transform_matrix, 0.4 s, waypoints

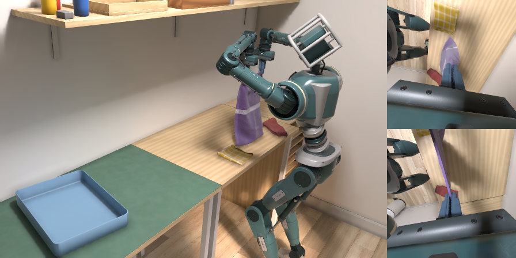R 375 -100 1167, 0 1 -100, 100 6 0, 3. L 365 84 1171, -1 0 -100, 100 5 -1, 4. Base. Camera -640 1728 1723, 57 -71 -41, -76 -65 6
right matrix: -0.055 0.998 0.004 0.375 0.998 0.055 0.006 -0.100 0.006 0.005 -1.000 1.167; gripper: 0.003
left matrix: -0.053 0.999 -0.010 0.365 0.999 0.053 -0.003 0.084 -0.002 -0.011 -1.000 1.171; gripper: 0.004
base: 0.000 0.000 0.000

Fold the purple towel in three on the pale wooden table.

right matrix: -0.056 0.998 0.006 0.442 0.998 0.056 0.005 -0.096 0.004 0.006 -1.000 1.125; gripper: 0.000
left matrix: -0.053 0.999 -0.010 0.432 0.999 0.053 -0.003 0.088 -0.003 -0.011 -1.000 1.128; gripper: 0.000
